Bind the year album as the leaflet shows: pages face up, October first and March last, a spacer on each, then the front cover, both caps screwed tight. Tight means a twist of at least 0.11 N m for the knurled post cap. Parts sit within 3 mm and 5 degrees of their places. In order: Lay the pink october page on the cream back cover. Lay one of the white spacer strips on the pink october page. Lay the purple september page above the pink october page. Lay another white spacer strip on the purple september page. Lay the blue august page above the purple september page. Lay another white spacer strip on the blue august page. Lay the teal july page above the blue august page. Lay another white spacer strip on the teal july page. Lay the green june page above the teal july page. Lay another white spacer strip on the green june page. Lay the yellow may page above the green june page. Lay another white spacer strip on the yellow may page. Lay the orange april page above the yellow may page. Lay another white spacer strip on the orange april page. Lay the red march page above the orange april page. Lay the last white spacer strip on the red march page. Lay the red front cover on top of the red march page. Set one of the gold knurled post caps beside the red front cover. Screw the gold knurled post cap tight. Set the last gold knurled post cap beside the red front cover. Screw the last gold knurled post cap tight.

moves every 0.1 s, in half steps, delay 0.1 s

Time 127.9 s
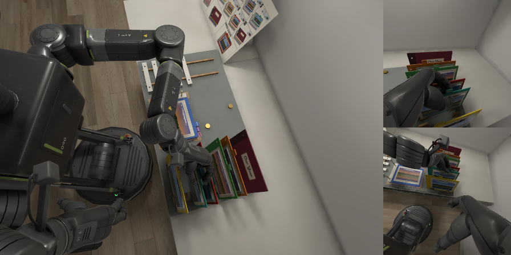C571 R454623245459588526589544491096t515488623i523606624m506606625r490540566l478539560e428602167 L519655260508574433404487474013t515467625i524439625m506439625r490460566l479461560e492630363

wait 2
Lt500497500i500503500m500503500
L500498502t500494500i500505500m500505500
L502498504i500505500m500505500
L502498504t500494500i500506500m500505500
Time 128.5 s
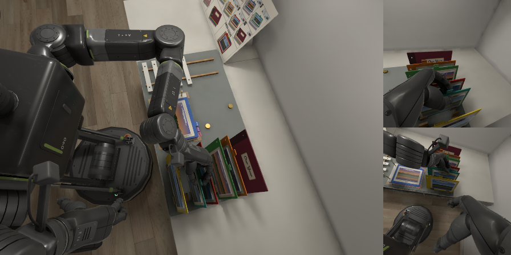C571 R454623245459588526589544491096t515488623i523606624m506606625r490540566l478539560e428602167 L519655259508574433404487474006t515464625i524443626m506443625r490460566l479461560e492630363

L502498504t500495500i500506500m500505500
Lt500498499i499501499m500501499
Lt501492497i499503498m499503498r500500498l500500499
Lt502485493i498505497m499506496r500500497l500500497
